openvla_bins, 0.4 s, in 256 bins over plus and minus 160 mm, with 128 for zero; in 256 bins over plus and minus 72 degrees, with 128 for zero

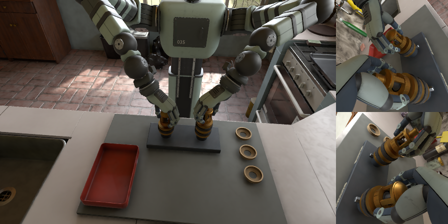R -6 22 702, -1 72 69, 87 35 -35, 44, tips 12 12 105, 17 68 105, 3 67 105, -10 65 103. L 127 9 677, -1 73 68, 93 -24 27, 44, tips 12 -14 105, 18 -71 106, 3 -71 106, -10 -65 103. Base. Camera 610, 1 -73 -69

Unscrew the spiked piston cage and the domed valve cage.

127 129 128 127 187 185 128 129 131 128 128 128 128 128 126 128 128 126 127 128 131 127 127 188 184 130 128 126 128 128 130 128 128 131 128 128 130 128 128 128 128
